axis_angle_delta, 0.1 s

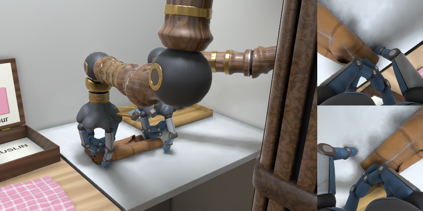R 461 2 23, 3 0 -100, 100 -5 3, 84, tips 0 -59 176, -25 0 112, 0 44 179, 16 0 148. L 473 215 26, 3 0 -100, -100 6 -3, 45, tips 0 33 186, -25 0 113, 0 -32 181, 16 0 148. Camera -353 691 516, 72 -62 -32, -64 -77 3

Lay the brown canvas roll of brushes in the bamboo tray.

right position: 0.0 0.0 0.0; gripper: 8.4; thumb: 0.0 0.0 0.1; index: 0.0 0.0 0.1; middle: 0.0 0.0 0.0; ring: 0.3 0.0 -0.3
left position: 0.1 0.0 -0.3; rotation: -0.08 -0.99 0.07 0.4; gripper: 2.9; thumb: 0.0 -1.5 -0.4; index: -0.1 0.0 0.1; middle: 0.0 0.6 0.0; ring: 0.4 0.0 -0.4
